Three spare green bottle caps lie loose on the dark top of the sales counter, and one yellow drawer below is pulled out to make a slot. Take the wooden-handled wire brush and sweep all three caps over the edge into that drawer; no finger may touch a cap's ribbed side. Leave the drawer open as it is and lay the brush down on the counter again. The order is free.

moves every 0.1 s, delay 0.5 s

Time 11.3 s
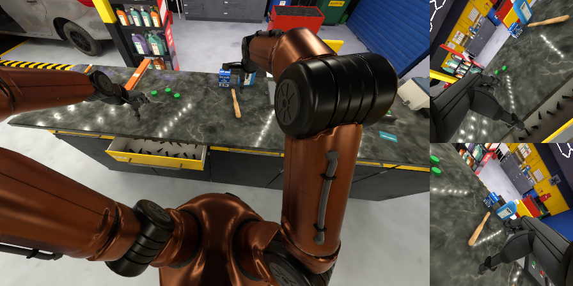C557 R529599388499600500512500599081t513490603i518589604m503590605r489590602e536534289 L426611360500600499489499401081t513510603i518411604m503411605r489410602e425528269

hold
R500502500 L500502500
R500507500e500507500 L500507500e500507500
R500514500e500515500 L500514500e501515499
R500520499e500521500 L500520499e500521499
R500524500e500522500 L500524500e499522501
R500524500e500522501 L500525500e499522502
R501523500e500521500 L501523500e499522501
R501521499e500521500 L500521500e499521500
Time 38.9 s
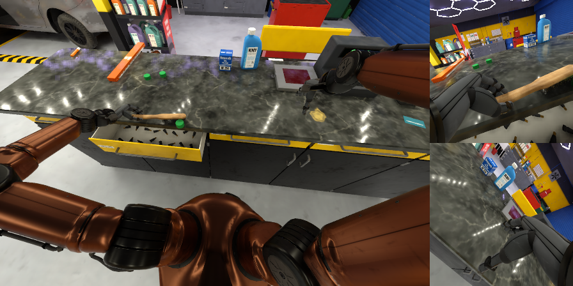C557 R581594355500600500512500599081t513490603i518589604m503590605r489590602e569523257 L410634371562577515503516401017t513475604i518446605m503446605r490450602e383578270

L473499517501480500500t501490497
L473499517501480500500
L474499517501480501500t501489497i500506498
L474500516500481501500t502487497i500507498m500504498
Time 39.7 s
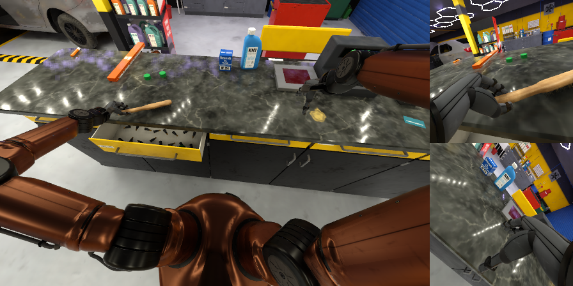C557 R581594355500600500512500599081t513490603i518589604m503590605r489590602e569523257 L390634383549577541546517413017t512475604i517446605m504445605r490449602e385574272

L475500517500480501500
L474499517500480501500t502488497i499507498
L474500517500481500500
L475500517500481500500t502489497i499506498
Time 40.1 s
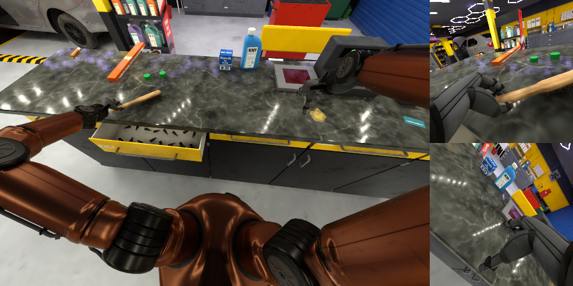C557 R581594355500600500512500599081t513490603i518589604m503590605r489590602e569523257 L379634391535577554569518430017t512475604i518446605m503445605r490449602e390569280

L478501515500484501500
L484500512500488501500t502490497m500504498
L491500507500493500500
hold
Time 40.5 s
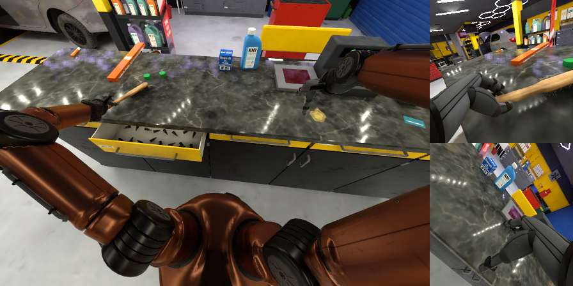C557 R581594355500600500512500599081t513490603i518589604m503590605r489590602e569523257 L366634399517577562586519453017t512475604i518446605m503445605r490449602e398565293

L499500500500499501500t501488497i500507498
Lt501486496i499508498m500505498
Lt501485496
Lt502486496
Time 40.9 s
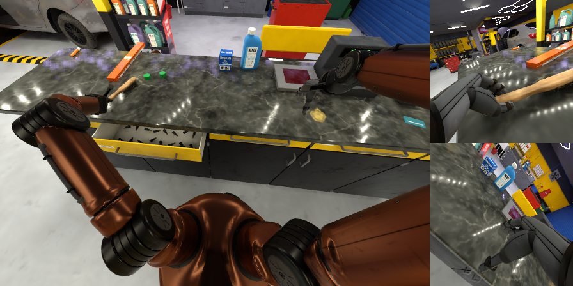C557 R581594355500600500512500599081t513490603i518589604m503590605r489590602e569523257 L357634405504576564594519472017t513475604i518446605m503445605r490449602e408567306

Lt502487496
Lt501489497i500507498e505498503
Lt501490497e510497507
Lm501504498r499501500e512497509
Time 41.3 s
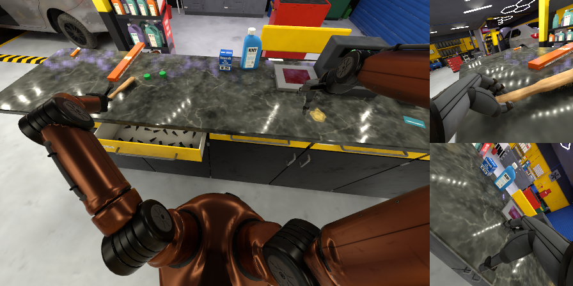C557 R581594355500600500512500599081t513490603i518589604m503590605r489590602e569523257 L357634405502576564594520473017t513475604i518446605m503445605r490449602e409568308

Lt501491498i500506499e512497508
Le511498508
Lt501490497i500506498r500501500e510499507
Lm500504499e509500506
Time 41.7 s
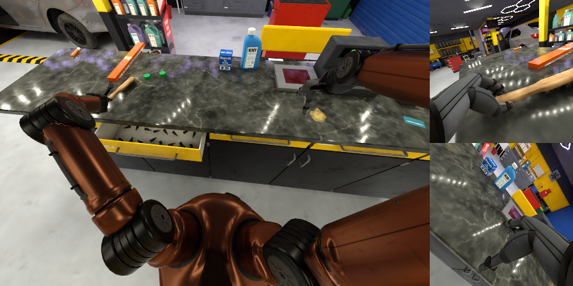C557 R581594355500600500512500599081t513490603i518589604m503590605r489590602e569523257 L357634405502576564594520473017t513475604i518446606m503445605r490449602e410568308

Lt501491498i499505498e509500506
L502500503
L506500512t501488497i499507498m500505498r500502500
L509500522m500504498
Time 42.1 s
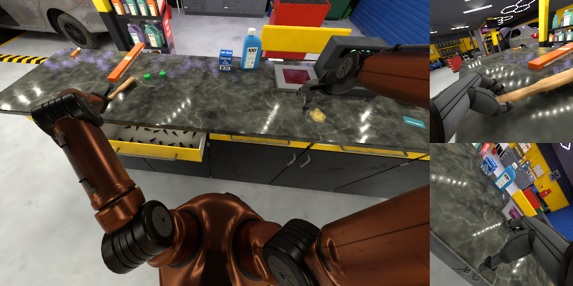C557 R581594355500600500512500599081t513490603i518589604m503590605r489590602e569523257 L357634405502576564594520473017t513476604i518446606m504445605r489449602e415567311

L513500532t501489497i500506498
L518500535t501490497
L524499528i500506499
L523500517500502500500r501501499
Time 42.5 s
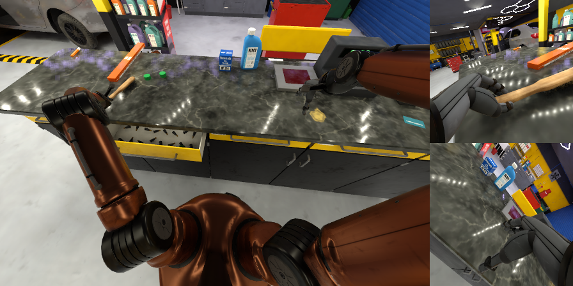C557 R581594355500600500512500599081t513490603i518589604m503590605r489590602e569523257 L357634406502577564594520473017t513476604i517446605m504445605r489450602e418567314

L515500509500508500500t500489497i500507498
L507500507500513500500t499490497
L500499508500516500500t498491497i500506498m500503499
L499498508500518500500
